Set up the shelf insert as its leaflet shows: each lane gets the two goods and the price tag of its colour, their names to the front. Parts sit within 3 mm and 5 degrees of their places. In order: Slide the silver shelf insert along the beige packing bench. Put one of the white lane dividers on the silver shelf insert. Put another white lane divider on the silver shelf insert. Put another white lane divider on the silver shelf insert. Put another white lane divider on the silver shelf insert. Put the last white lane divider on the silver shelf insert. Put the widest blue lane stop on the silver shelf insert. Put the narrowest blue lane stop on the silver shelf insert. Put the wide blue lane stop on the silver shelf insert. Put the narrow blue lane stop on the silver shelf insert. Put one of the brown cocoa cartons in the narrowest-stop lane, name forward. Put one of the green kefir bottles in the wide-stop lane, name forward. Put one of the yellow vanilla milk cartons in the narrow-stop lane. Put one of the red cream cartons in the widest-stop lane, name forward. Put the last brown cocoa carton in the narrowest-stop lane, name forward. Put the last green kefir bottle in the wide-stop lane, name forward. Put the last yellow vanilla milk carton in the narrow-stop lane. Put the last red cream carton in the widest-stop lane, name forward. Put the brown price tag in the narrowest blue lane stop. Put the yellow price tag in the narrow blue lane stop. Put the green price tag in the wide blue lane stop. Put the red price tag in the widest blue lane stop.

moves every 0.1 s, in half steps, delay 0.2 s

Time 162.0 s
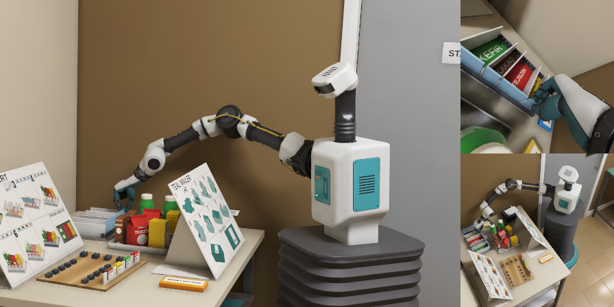C508 R411638810499599513401497516000t514539623i524553624m505552625r490543556l478542551e506553804

Rt500496500i501505500m500505500
Rt501484500i501517500m500519499r500498503l500499504
Rt501487501i500515501m500517500r500499503l500499503
Rm501511500r500498506l501498506
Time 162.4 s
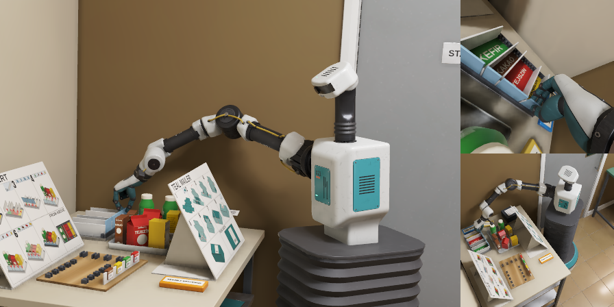C508 R411638810499599513401497516005t514535623i524556624m505555625r490543556l478542551e506553804

Rr500499504l500499503
Ri500501500l500500503
Rr500500502l500500502
Rr500500502
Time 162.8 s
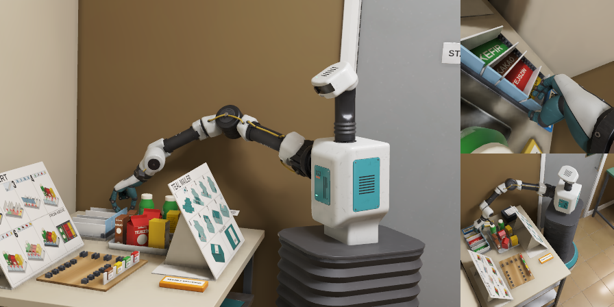C508 R411638810499599513401497516033t515522624i524570625m506571625r490541562l478539556e506553804

R506492498r500500502
R508476495503502498500r500500502l501500501
R512456492508508495500
R521440484512514490500
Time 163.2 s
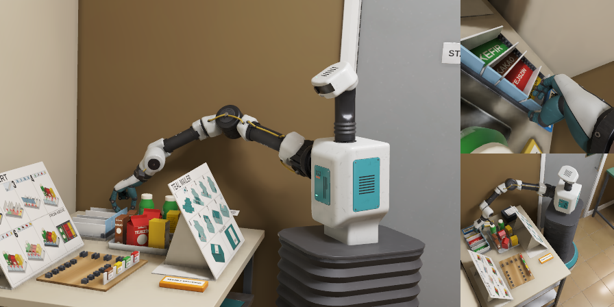C508 R411638810499599513401497516034t515522624i524571625m506571625r490541564l478539558e506553805

R534434478516518488500r500499501
R543432475520522487500
R549432473523522488500
R553434471523522488500
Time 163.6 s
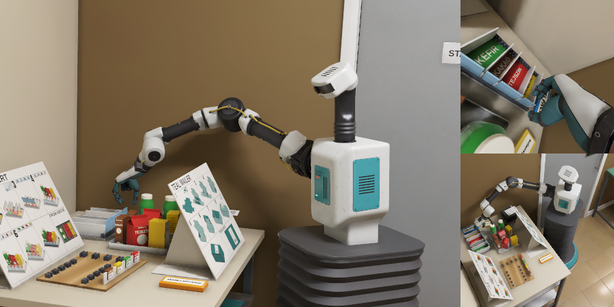C508 R415628808506598521403501525034t515522624i524571625m506571625r490541566l479539559e507545801

R555436472523524488500
R557438473524524489500
R558440472522522490500
R553448476519518493500
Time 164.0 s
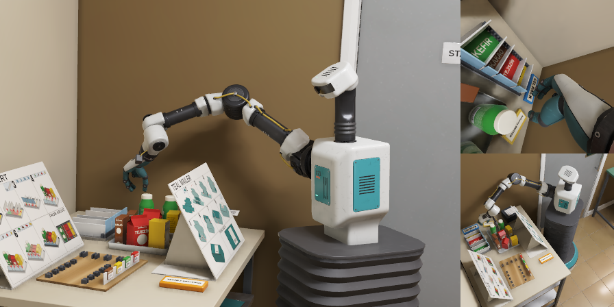C508 R426615803518592534409503541034t515522624i524571625m506571625r490540566l479539559e509534795

R545458481516516492500
R527474487
hold
hold
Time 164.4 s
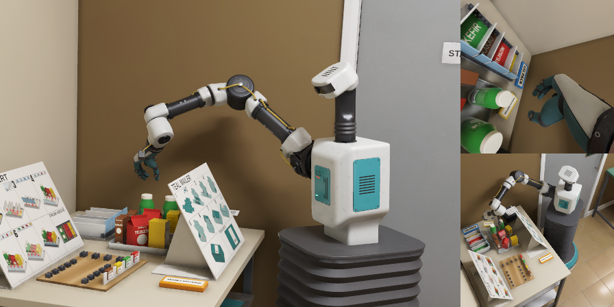C508 R436604799528585544415500553034t515522624i524571625m506571625r490540566l479539559e512526788

hold
B500500501
B499498509
B496493524
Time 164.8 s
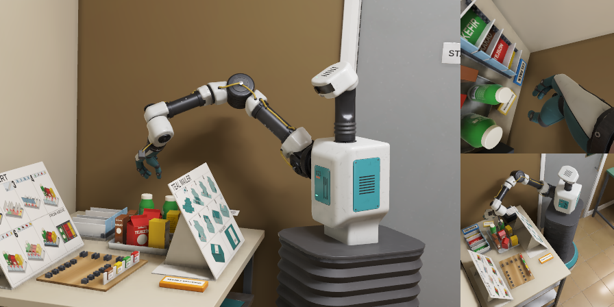C508 R437603798530585545416501554034t515522624i524571625m506571625r490540566l479539559e512525788

R503496501 B494489541
B493485554
B492483563
B491481567
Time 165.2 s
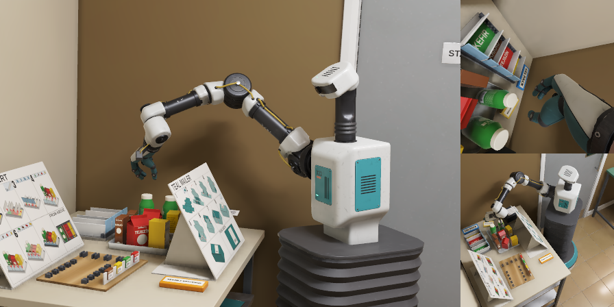C508 R433603790527584546412501548034t515522624i524571625m506571625r490540566l479539559e507525785

B492482565
R505496497501500502500 B493484559
B494488548
B495492532
